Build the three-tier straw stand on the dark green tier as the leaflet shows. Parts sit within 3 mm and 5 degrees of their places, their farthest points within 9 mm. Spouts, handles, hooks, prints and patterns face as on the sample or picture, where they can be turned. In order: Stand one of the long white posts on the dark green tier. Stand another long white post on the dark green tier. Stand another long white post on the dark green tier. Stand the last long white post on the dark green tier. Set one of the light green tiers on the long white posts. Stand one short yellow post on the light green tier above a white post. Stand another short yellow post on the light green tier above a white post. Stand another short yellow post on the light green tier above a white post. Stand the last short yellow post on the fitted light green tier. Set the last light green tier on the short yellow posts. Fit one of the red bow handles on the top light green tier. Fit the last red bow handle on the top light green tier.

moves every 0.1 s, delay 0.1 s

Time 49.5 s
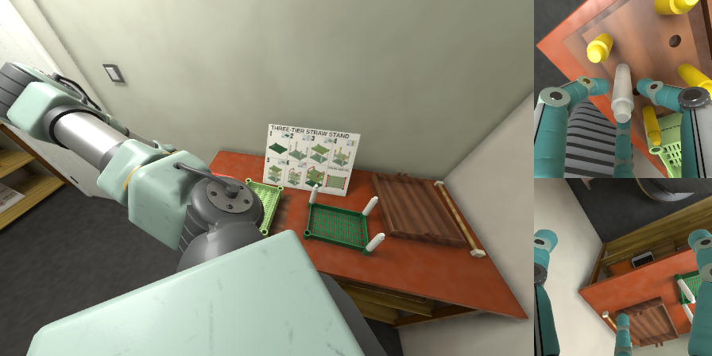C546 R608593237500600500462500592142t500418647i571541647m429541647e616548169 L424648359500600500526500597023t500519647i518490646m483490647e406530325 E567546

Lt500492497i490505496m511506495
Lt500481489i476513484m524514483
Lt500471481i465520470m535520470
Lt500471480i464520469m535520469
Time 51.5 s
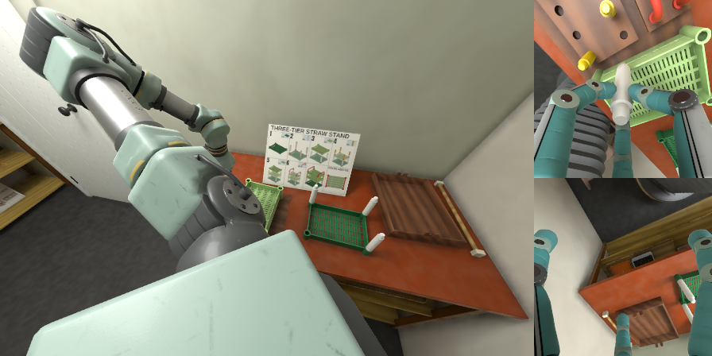C546 R608593237500600500462500592142t500418647i571541647m429541647e616548168 L468624366499600500526500597015t500515645i514492645m486492645e424519342 E567546

L577500488
L576500484
L576500479
L574499474
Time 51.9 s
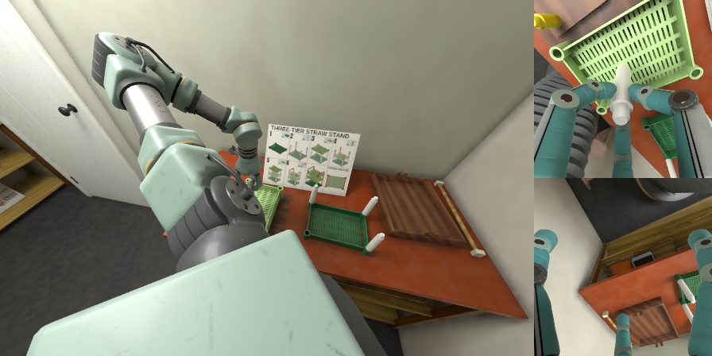C546 R608594237500600500462500592142t500418647i571541647m429541647e616548168 L494625362499600500526500597015t500515645i514492645m486492645e435529356 E567546

L573499470
L571500466t500473483i465520469
L569501463
L567502460
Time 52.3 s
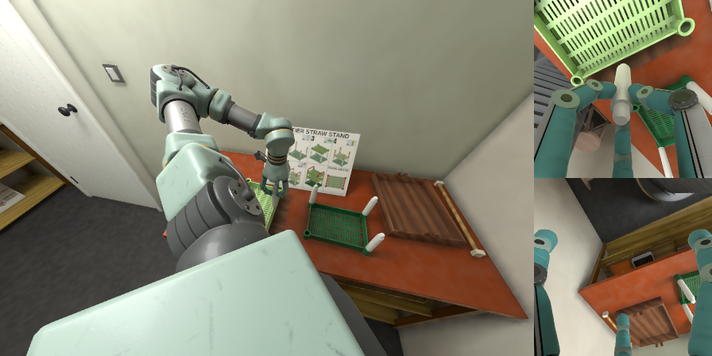C546 R608593237500600500462500592142t500418647i571541647m429541647e616548168 L514625354499600500526500596015t500515645i514492645m486492645e450547367 E567546

L564504457
L559507457e575566510
L551511459
L536515469
